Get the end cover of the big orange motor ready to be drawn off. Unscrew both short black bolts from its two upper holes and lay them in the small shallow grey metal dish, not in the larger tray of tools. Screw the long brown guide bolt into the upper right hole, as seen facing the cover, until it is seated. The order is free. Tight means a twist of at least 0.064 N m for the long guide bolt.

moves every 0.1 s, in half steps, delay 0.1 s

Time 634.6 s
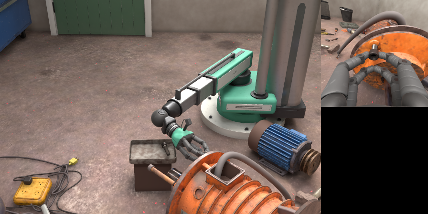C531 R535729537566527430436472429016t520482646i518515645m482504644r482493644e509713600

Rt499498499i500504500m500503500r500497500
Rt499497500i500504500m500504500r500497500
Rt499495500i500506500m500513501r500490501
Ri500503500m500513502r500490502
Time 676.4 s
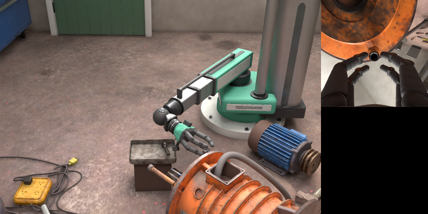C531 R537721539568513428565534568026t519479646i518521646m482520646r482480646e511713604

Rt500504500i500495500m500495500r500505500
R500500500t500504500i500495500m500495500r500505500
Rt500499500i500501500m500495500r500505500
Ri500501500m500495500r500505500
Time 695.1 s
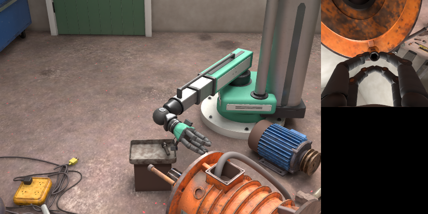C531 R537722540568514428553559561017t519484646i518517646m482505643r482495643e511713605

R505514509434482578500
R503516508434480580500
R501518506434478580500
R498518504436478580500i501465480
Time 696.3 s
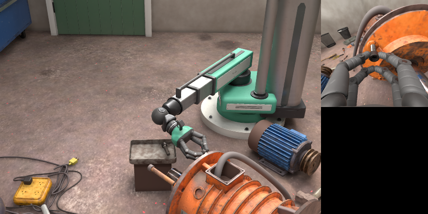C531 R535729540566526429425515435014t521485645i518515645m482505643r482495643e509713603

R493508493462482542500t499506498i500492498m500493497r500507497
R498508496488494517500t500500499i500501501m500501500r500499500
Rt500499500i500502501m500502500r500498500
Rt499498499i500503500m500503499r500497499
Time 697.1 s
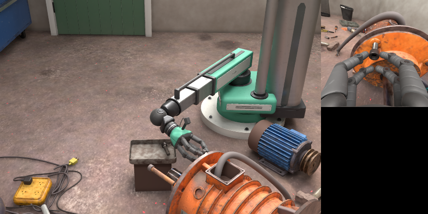C531 R533730539566527430436470429024t520480645i518520646m482509643r482491643e508713602

Rt500502500
Rt500501501i500500501m500508502r500492502
Rt499499501i500501501m500510502r500490502
hold
Rm500505501r500495501
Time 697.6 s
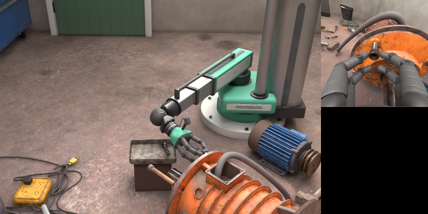C531 R533730539566527430436470429025t520480646i518521646m482517645r482483645e508713602

Rt499499501i500501501m500503501r500497501
Rm500503501r500497501
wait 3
R505500506529510469500
R509500511558524439500
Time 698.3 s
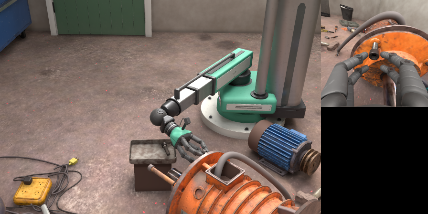C531 R533730539566527430436470429028t518478647i518522647m482522646r482478646e508713602

R511500513566528428500
R513498511566528428500
R513494509566528426500
R511490507566526426500
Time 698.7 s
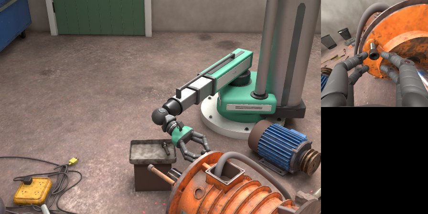C531 R535730541566526430426537444028t518478647i518522647m482522646r482478646e510713604

R509490505566526424500
R508488503566526422500
R506486501564524422500
R504486500564522422500
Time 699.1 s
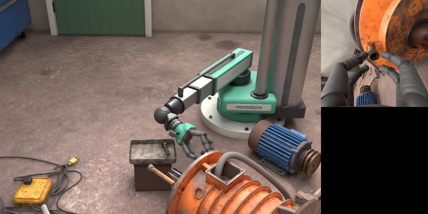C531 R538727543566523429458590490028t518478647i518522647m482522646r482478646e512713606

R502486498564520422500
R500486496564520420500
R495488494566518422500
R493488493566516422500
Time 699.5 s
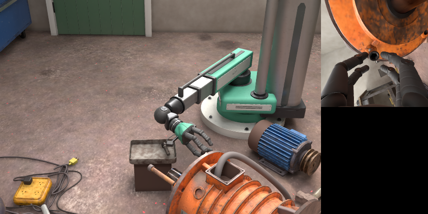C531 R538724542567518428518591539028t518478647i518522647m482522646r482478646e512713606

R493490491566520422500
R493492491560522427500t500505500i500496500m500497501r500503501
R495496494537514456500i500495500m500496501r500504501
R498500498512506485500t500505500i500495500r500504500
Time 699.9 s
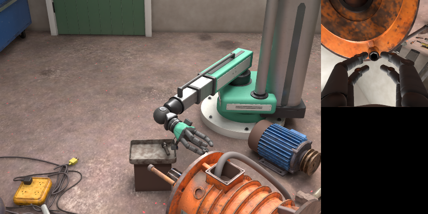C531 R537721540566514426565539565026t518479647i518521647m482522646r482478646e512713606

R500500500t500500499i500495500m500494500r500506500
Ri500499500m500494500r500506500
Rm500494500
Ri500500499m500494499r500506499
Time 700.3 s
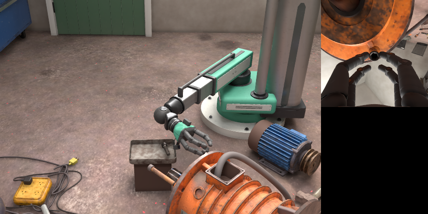C531 R536721540564514425569531565021t518481647i518518647m482516647r482484647e512713606

Rt500499500m500494499r500506499
Rm500494500r500506500
Rm500495500
Rm500495500r500504500
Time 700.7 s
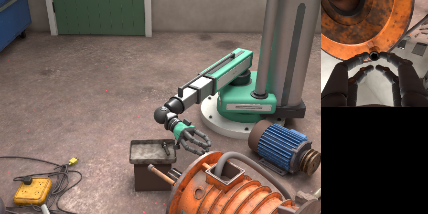C531 R536721540564514425569531565023t518480646i518519647m482509646r482491646e512713606

Rt500504499i500493498m500494497r500506497
Rt500514495i500480492m500482490r500519490
Rt500522491i500469484m500471481r500529481
R500502500496500504500t500519492i500471486m500473483r500527483
R506504503474502533500t500519491i500470484m500472482r500528482
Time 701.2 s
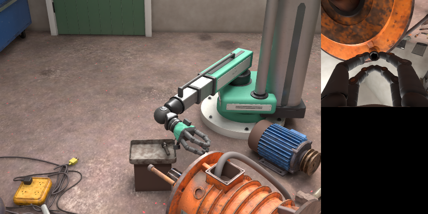C531 R536721540564514425569532565017t518483646i518516646m482505645r482495645e512713606

R511508509451504566500t500521490i500467482m500470480r500530480
R511510509445502581500
R509510507447496580500i500470484
R505508506461488561500
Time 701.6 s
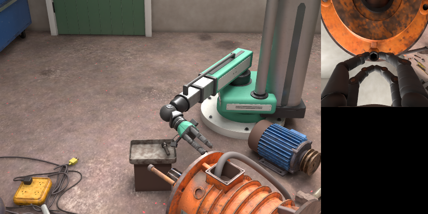C531 R538723541556516419542579545015t519483645i518515645m482504645r482495645e518713610

R502506504474482539500
R500506502479480530500i500469483
R500506502481478528500
R500506504481478526500i500467482
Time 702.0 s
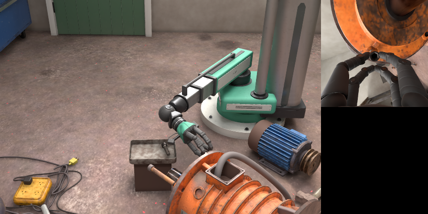C531 R538724542561518423510595530015t519484645i518516646m482504645r482495645e517713610

R498508504477478531500
R498512504461476551500
R498516502445476569500
R496516500440476575500t499518492i501466480
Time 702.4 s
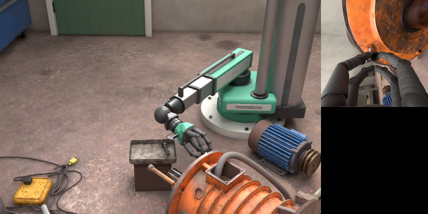C531 R538726542566521428475597505016t519485644i518516647m482504645r482495645e512713606

R494516499436476578500
R492516497436474578500
R491514495436472578500
R489512493434472576500
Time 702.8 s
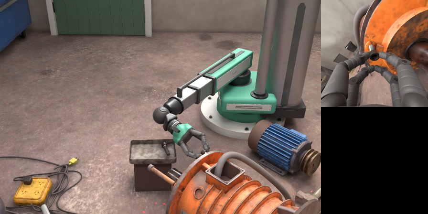C531 R536728542566525429431559457015t519485645i518516646m482504645r482495645e511713605

R489508491434472574500
R489506489432472574500
R489502487432472572500t499520491i501468482
R491498489431472570500
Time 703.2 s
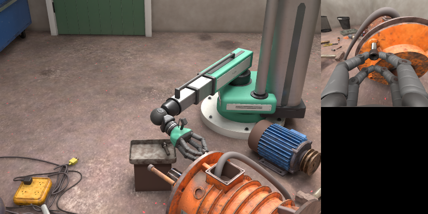C531 R533729540566527430430487430015t519483645i518515645m482504645r482495645e508713603

R493496489429472570500t499521490i501470484
R495494489427472571500
R497492490427472571500t499522489i501471485
R499492490427474569500i501472486
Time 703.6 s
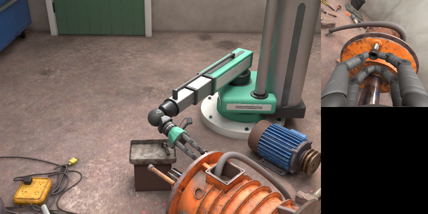C531 R531728538566524429468423444015t519482646i518513644m482504645r482495645e506713601

R503490492425474569500i501472486
R505490491423466567500i502472486
R507492489425458565500i502472486
R507494491433460552500i502472485
